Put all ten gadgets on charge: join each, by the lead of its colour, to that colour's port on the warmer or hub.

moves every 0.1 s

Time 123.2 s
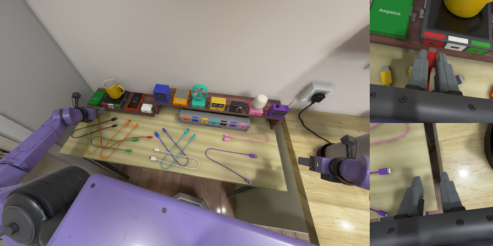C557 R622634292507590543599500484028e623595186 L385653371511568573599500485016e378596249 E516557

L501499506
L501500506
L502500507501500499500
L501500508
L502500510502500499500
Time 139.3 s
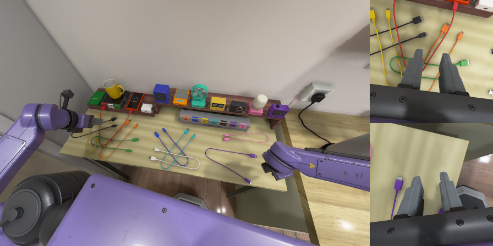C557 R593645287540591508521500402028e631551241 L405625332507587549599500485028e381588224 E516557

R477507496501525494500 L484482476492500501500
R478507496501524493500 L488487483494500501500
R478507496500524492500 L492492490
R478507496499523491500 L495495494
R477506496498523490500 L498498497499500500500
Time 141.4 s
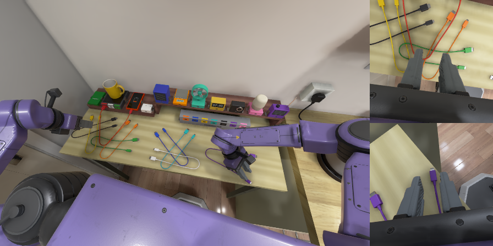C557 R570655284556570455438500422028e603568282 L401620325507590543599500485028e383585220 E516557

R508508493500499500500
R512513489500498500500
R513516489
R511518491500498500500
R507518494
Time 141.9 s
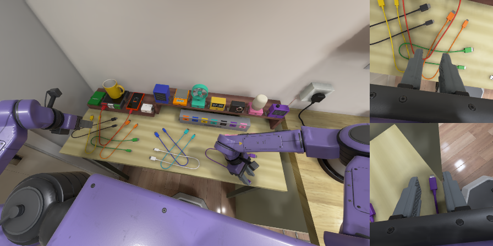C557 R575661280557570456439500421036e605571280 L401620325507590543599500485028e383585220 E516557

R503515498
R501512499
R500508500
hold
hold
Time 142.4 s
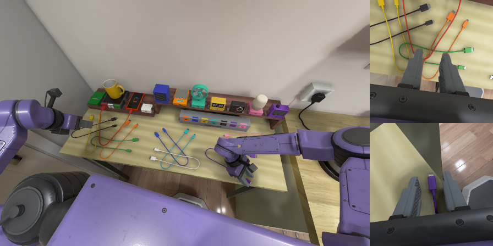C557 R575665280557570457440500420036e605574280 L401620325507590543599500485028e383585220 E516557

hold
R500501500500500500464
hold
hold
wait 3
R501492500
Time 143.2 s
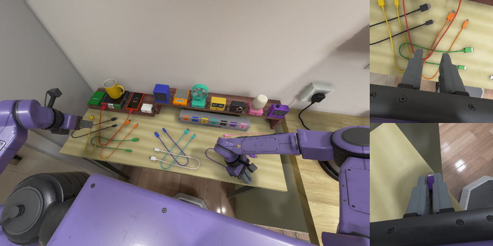C557 R575665280557569456440500420011e605574280 L401621325507590543599500485028e383585220 E516557

R501482501500498500500
R500469503500493500500
R498462507500488500500
R496458510500482500500
R495458512500478500500
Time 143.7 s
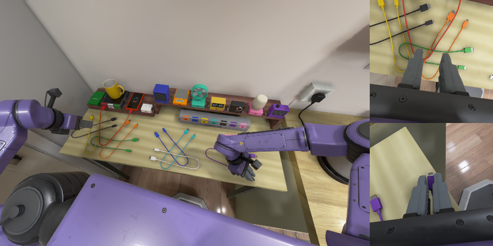C557 R574653281561570464449500414011e604565280 L401620325507590543599500485028e383585220 E516557

R495459513500476500500
R496460513500476499500
R496461514500476499500
R496461514500476499500
R495462514499475500500
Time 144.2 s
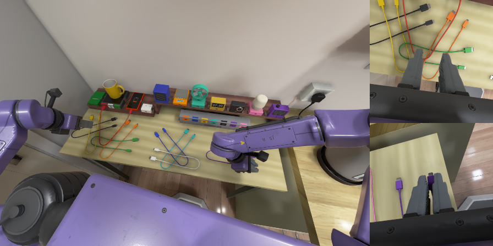C557 R573637287570570486481500402011e600549280 L401620325507590543599500485028e383585220 E516557

R494462514499475500500
R494461514500475499500
R494460515500475499500
R494459516500476499500
R493458517500476500500
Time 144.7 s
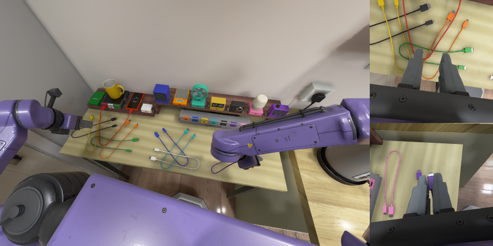C557 R570621293571570511516500401011e598533273 L401621325507590543599500485028e383585220 E516557

R492456518500476500500
R491454520500475500500
R490452522500475500500
R490451523500475500500
R489450524501475500500
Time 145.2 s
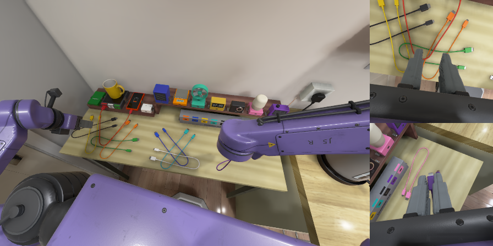C557 R566602301562570535549500413011e602522261 L401621325507590543599500485028e383585220 E516557

R489449524501476499500e513483464
R489448524501476499500e514487466
R489448524500476499500e515492468
R488448524500475500500
R488449524500475500500
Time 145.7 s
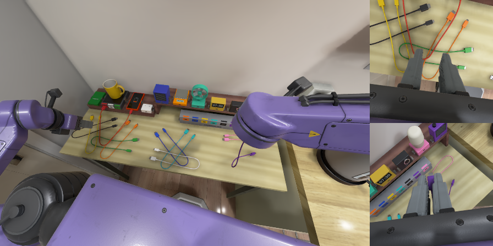C557 R561581311547570554576499435011e608517247 L401621325507590543599500485028e383585220 E516557

R488449524501475500500
R488449524501475500500
R488449524501475500500
R488449524500476500500
R490455521500478500500
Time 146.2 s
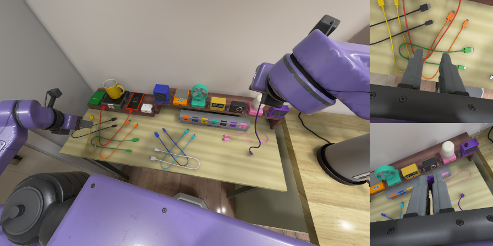C557 R556561321526570567594500465011e614520240 L401621325507590543599500485028e383585220 E516557

R492462517500482500500
R494472513501486500500
R495480509501491500500
R497488506500494500500
hold
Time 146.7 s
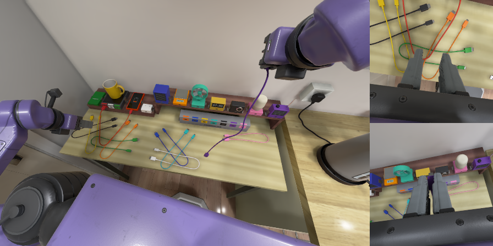C557 R554549326512570571599500483011e615521239 L401621325507590543599500485028e383585220 E516557

R499497501
hold
hold
hold
hold
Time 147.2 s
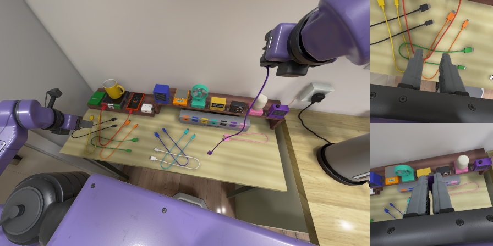C557 R553548326511570571599500485011e615521240 L401621325507590543599500485028e383585220 E516557

hold
hold
hold
hold
hold
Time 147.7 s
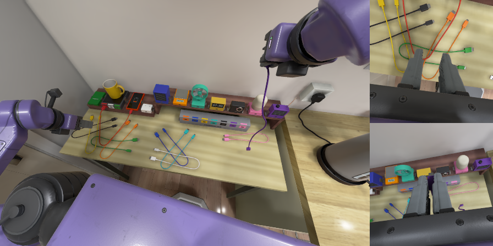C557 R553548326511570571599500485011e615521240 L401621325507590543599500485028e383585220 E516557

hold
hold
hold
hold
hold
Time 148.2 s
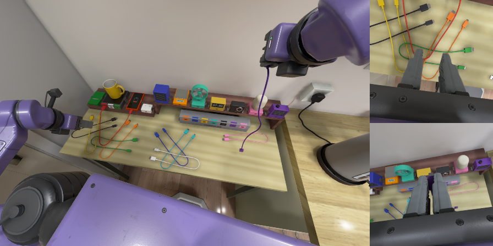C557 R553548326511570571599499485011e615521240 L401621325507590543599500485028e383585220 E516557

hold
hold
hold
hold
hold
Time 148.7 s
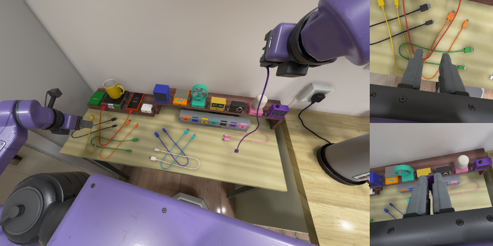C557 R553548326511570571599500485011e615521240 L401621325507590543599500485028e383585220 E516557

hold
hold
hold
hold
hold
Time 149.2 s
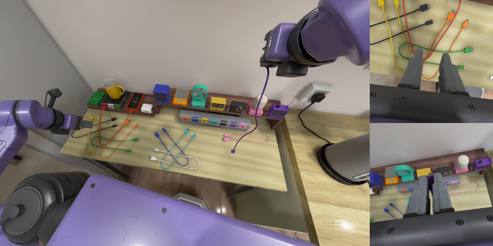C557 R553548326511570571599500485011e615521240 L401621325507590543599500485028e383585220 E516557

hold
hold
hold
hold
hold
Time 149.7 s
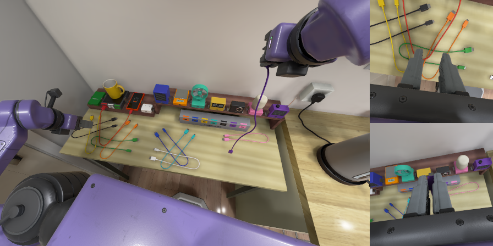C557 R553548326511570571599500485011e615521240 L401621325507590543599500485028e383585220 E516557

hold
hold
hold
hold
hold
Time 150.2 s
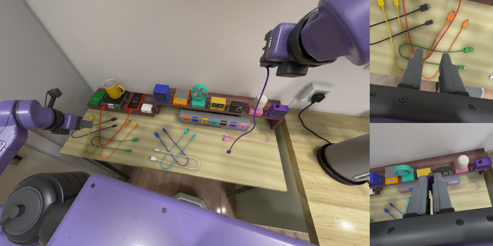C557 R553548326511570571599500485011e615521240 L401621325507590543599500485028e383585220 E516557

hold
hold
hold
hold
hold
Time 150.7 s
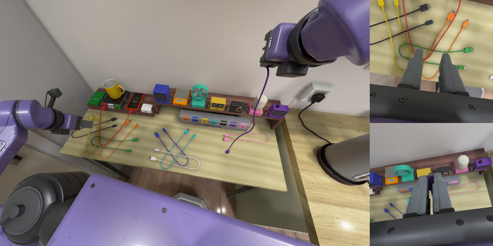C557 R553548326511570571599500485011e615521240 L401621325507590543599500485028e383585220 E516557

hold
hold
hold
hold
hold
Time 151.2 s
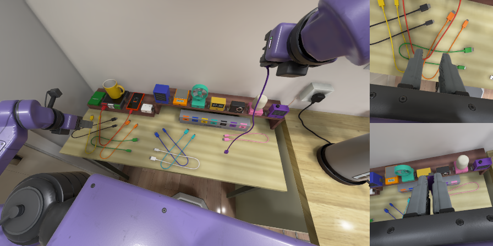C557 R553548326511570571599500485011e615521240 L401621325507590543599500485028e383585220 E516557

hold
hold
hold
hold
hold
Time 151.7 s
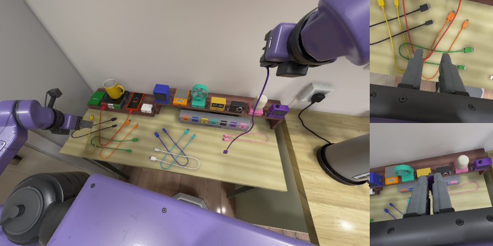C557 R553548326511570571599500485011e615521240 L401621325507590543599500485028e383585220 E516557

R499500500
R491502500
R482504500
R472512500
R470521500
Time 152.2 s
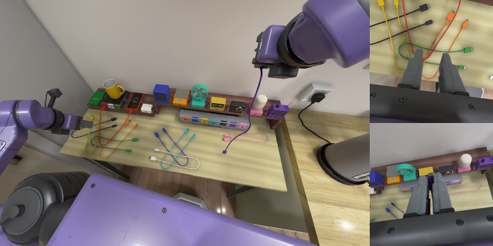C557 R549549326512570571599499484011e612519242 L401621325507590543599500485028e382585220 E516557

R487535500
R511546500
R533553499
R544554498
R547554497500500501500
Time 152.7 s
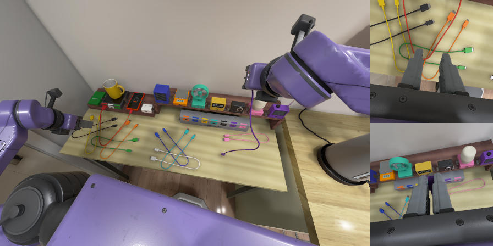C557 R552567326511570571599500485011e617525243 L401621325507590543599500485028e383585220 E516557

R546553496
R545553495
R545553494
R546553493
R546553492
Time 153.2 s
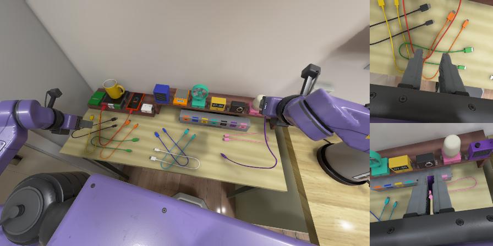C557 R571589325511570571599500485011e630541233 L401621325507590543599500485028e383585220 E516557

R546553493
R545553494
R545552497
R546552500
R547552503
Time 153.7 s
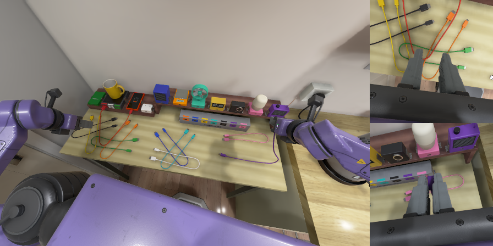C557 R590610324511570571599500485011e637559220 L401621325507590543599500485028e383585220 E516557

R547553505
R547552509
R544549513
R536540520
R527528525
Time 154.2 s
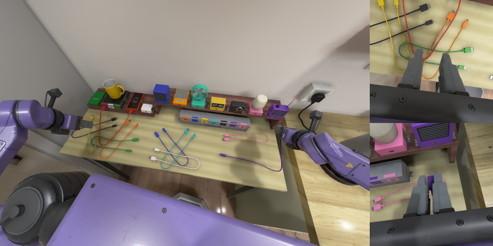C557 R608631328511570571599500485011e637565218 L401621325507590543599500485028e383585220 E516557

R516516526
R508508522
R503503515
R501501509
hold
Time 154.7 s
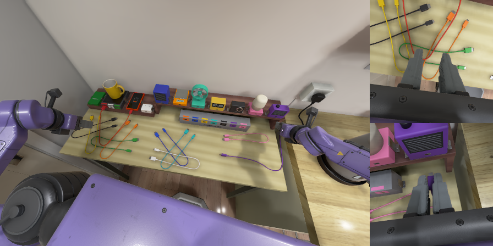C557 R613635336511570571599500484011e637562227 L401621325507590543599500485028e383585220 E516557

hold
hold
hold
hold
hold
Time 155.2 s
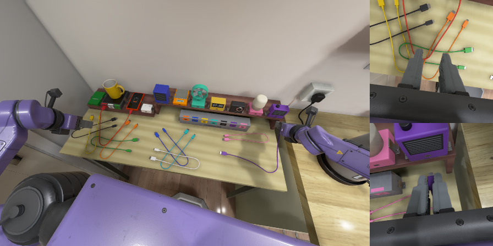C557 R613635336511570571599500484011e636562227 L401621325507590543599500485028e383585220 E516557

hold
hold
R501499505
R501499510
R502499514
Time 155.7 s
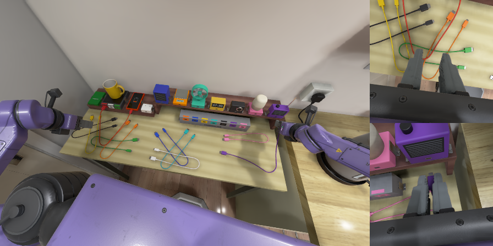C557 R613635338511570571599500485011e636561229 L401621325507590543599500485028e383585220 E516557

R502500515
R502500514
R503500512
R502500509
R502500508
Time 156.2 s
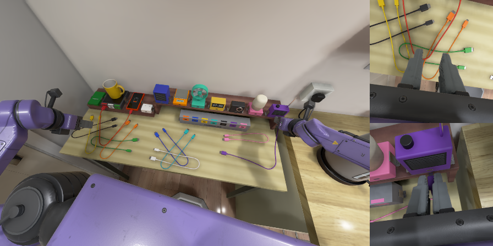C557 R614635343511570571599500485011e635560234 L401621325507590543599500485028e383585220 E516557

R501500507501500500500
R501500507
R501500508502500500500
R502500511
R502500514
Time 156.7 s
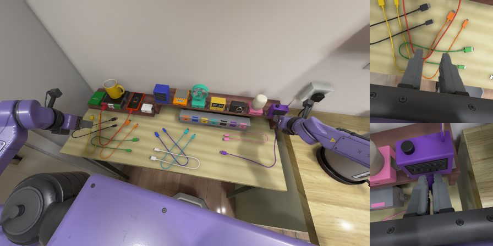C556 R614635346511569571599501484011e635560237 L401621326507590544599500485028e383585221 E516557

R503500516
R503500515503500499500 L500501502
R503500514506500498500
R503500514507500498500
R502500514
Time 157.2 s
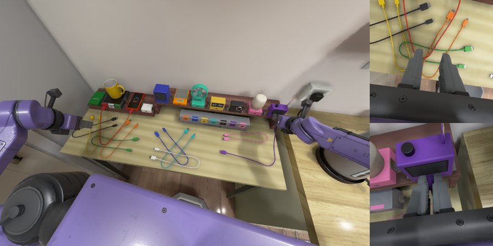C556 R614636348511567573599500485011e635561240 L401620326507590544599500485028e383585222 E516557

L500502505
hold
hold
hold
R501499507500499500500 L501502505
R500499502497499501500
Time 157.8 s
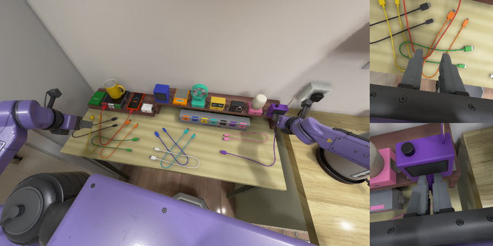C556 R614636348512567573599500484011e634561239 L401620326507590544599500485028e383585222 E516557

R500499500497499501500
R500499500498500500517 L501501503
L500500501
R500500500500500500500
hold
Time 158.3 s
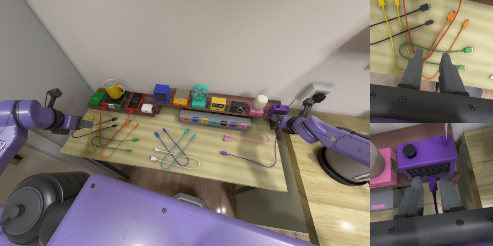C557 R614635346511570571599500485028e635559237 L401621325507590543599500485028e383585220 E516557

R501499498 L501500500
R501492495
R499485489500499500500
R496481476500494500500 L499500500
R492482462500489500500
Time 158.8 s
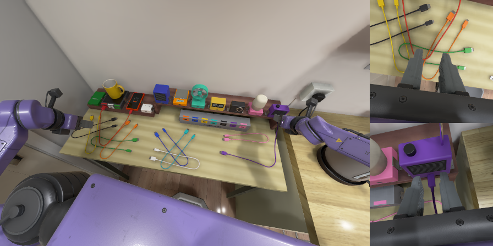C557 R614632343510570571599500486028e635559232 L402621325507590543599500485028e383585220 E516557

R488489449500483500500
R482496443500479500500
R472505445500476500500 L501499499
R463512450500475500500
R454519460500475500500
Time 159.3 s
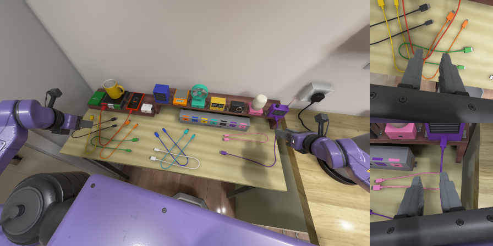C557 R606630322490570571599500514028e635574205 L401621326507590543599500485028e382585221 E516557

R449524469500475500500
R445529482500475500500
R445530496500475501500
R449531512499475501500e513450575
R455529525499475501500
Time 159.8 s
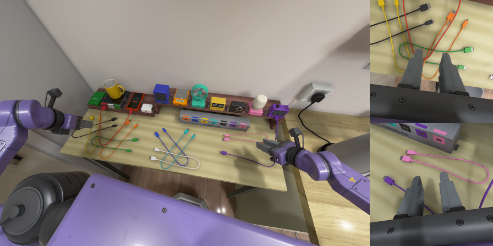C557 R585641315466570564588500547028e637570211 L401621326507590543599500485028e383585221 E516557

R464525535499477500500e497464591
R472520540500480500500
R478516541501482500500
R481514539501484501500
R484514534501485501520
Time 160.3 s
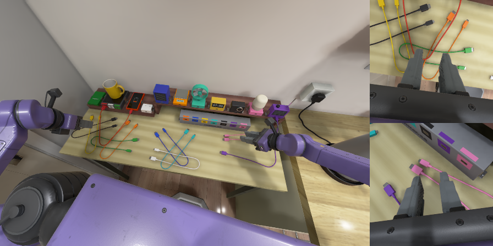C557 R574650329450570551571500570028e635565239 L401621325507590543599500485028e383585220 E516557

R488514525501489501500
R492514516501492501500
R496511508
R499507503500498500500
hold
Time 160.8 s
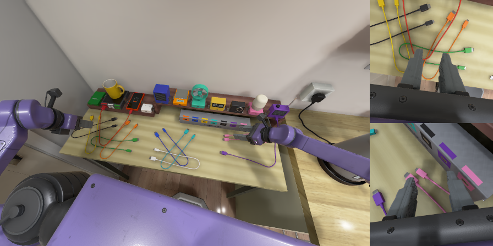C557 R570655336444569545563500578048e632573246 L401621325507590543599500485028e383585220 E516557

hold
hold
R495504503500500500472
R491508506500499500500
R487514509
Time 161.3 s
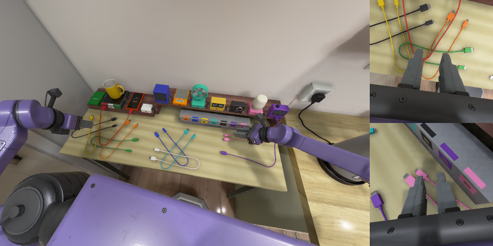C557 R569657337444570545562500578020e631574248 L401621326507590543599500485028e383585220 E516557

R487518510500499500500
R490520507
R495518504
R499514501
R500510500
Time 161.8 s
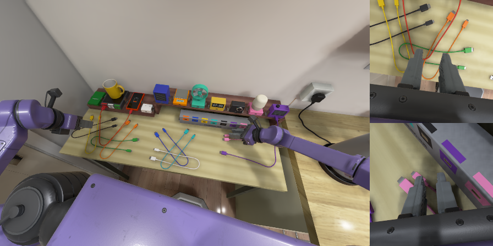C557 R566664339443570544561500579020e629579253 L401621325507590543599500485028e383585220 E516557

hold
hold
hold
hold
R500500500500500500480
hold
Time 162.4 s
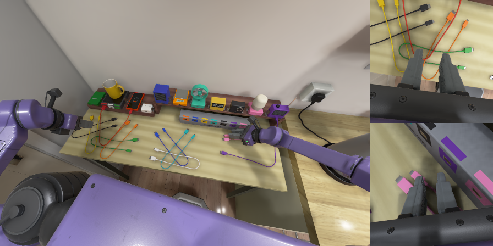C557 R566665340443570544562500579012e628580253 L401621325507590543599500485028e383585220 E516557

hold
hold
hold
hold
hold
R499495497500498500500
